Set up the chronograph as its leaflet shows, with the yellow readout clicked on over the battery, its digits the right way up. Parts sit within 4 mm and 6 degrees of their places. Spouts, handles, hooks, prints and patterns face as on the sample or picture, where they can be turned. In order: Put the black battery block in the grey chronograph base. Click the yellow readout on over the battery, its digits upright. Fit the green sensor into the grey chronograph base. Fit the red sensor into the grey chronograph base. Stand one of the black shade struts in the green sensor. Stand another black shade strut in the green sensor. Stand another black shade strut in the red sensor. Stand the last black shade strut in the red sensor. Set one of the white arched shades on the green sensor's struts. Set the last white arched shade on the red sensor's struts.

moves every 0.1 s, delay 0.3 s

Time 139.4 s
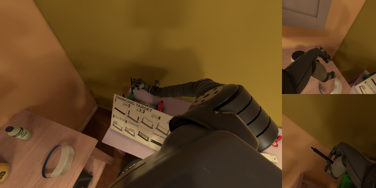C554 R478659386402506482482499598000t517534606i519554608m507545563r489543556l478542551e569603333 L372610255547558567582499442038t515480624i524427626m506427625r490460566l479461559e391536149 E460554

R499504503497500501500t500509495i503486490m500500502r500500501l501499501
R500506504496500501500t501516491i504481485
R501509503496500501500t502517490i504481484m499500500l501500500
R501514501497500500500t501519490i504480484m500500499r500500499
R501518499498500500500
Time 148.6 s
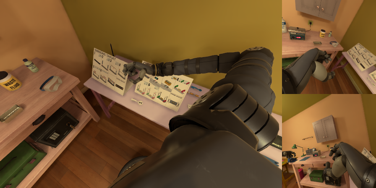C554 R479604350425538445434448555012t518528607i518566608m506544574r490540566l478539560e594566335 L372610255547558567582500443038t515480624i524427626m506427625r490460566l479461559e390536150 E460554

B499500492
B501500478
L500500502 B500500462
R502500500 B500500449
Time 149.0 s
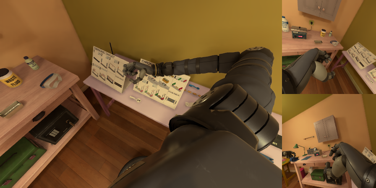C554 R479604350425538445434448555012t518528607i518566608m506544574r490540566l478539560e594566334 L372610255547558567582499443038t515480624i524427626m506427625r490460566l479461559e390536150 E460554

R503500500 B500500439
R503500500 B500500433
L500500501 B500500431
B500500433
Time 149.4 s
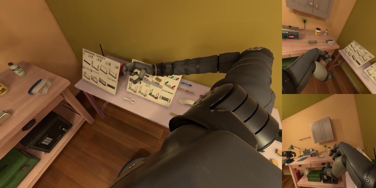C554 R479604350425538445434449555012t518528607i518566608m506544574r490540566l478539560e595565334 L372610255547557567582499442038t515480624i524427626m506427625r490460566l479461559e391536149 E460554

B500500438
B500500447
B500500459
R499500499 L500500499 B500500473
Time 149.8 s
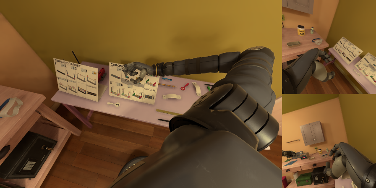C554 R480604350425538445434449555012t518528607i518566608m506544574r490540566l478539560e594565334 L372610255547558567582499442038t515480624i524427626m506427625r490460566l479461559e390536149 E460554

R498500499 B500500488
R497499499 L499500498
hold
R500500500
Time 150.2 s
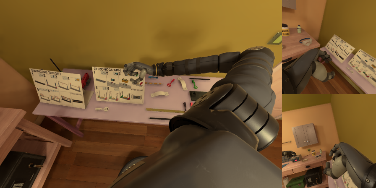C554 R480604350425538445434449555012t518528607i518566608m506544574r490540566l478539560e594565334 L372610255547558567582499442038t515480624i524427626m506427625r490460566l479461559e390536149 E460554

L500500500
hold
hold
hold
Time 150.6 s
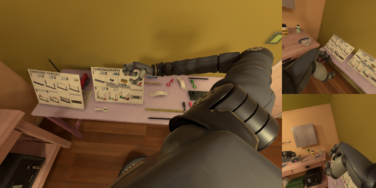C554 R479604350425538445434449555012t518528607i518566608m506544574r490540566l478539560e594566334 L372610255547558567582499442038t515480624i524427626m506427625r490460566l479461559e391536149 E460554

hold
R500504500e500504500 L500504500e500504500
R500512500e500512500 L500512500e500512500
R500520500e500520500 L500520500e500520500
R500524500e500523500 L500524500e500524500
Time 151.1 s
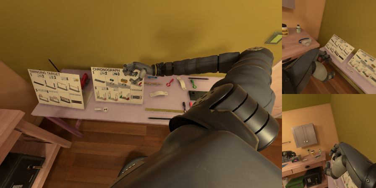C554 R479604350425538445434449555012t518528607i518566608m506544574r490540566l478539560e594566334 L372610255547558567582499442038t515480624i524427626m506427625r490460566l479461559e390536149 E460554

R500525500e499524500 L500525500e499525500
R500521500e499521500 L500522500e499522500
R500518500e500518500 L500518500e500518500
R500513500e501515500 L500512500e502513500
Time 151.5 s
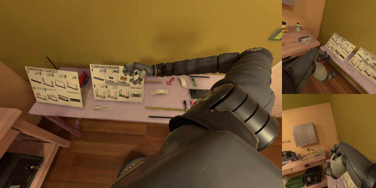C554 R479605350425538445434449555012t518528607i518566608m506544574r490540566l478539560e594566334 L372611255547558567582499442038t515480624i524427626m506427625r490460566l479461559e390536149 E460554

hold
hold
hold
hold
